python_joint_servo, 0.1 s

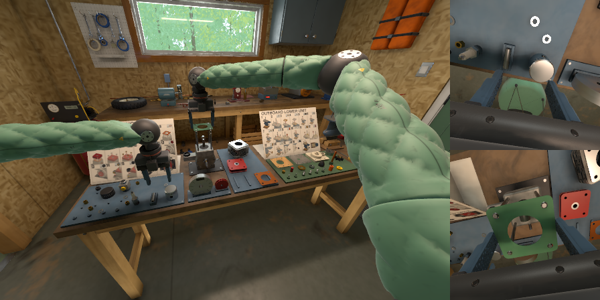R joints 117 29 -111 86 -66 85 -128, 860 -98 249, -1 0 -100, 0 -100 0, 91. L joints 104 42 -102 118 -83 83 -106, 664 112 108, 0 1 -100, -1 -100 -1, 68. Torso joints 523. Base. Camera 151 -23 517, 83 -23 -50, -26 -97 0
right.servo_j([2.040, 0.501, -1.930, 1.501, -1.157, 1.484, -2.230])
right.gripper.move(0.091)
left.servo_j([1.812, 0.736, -1.774, 2.062, -1.441, 1.456, -1.849])
left.gripper.move(0.068)
torso.move(0.523)
base.move(0.000, 0.000, 0.000)

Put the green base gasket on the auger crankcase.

right.servo_j([2.027, 0.503, -1.940, 1.513, -1.168, 1.462, -2.224])
right.gripper.move(0.085)
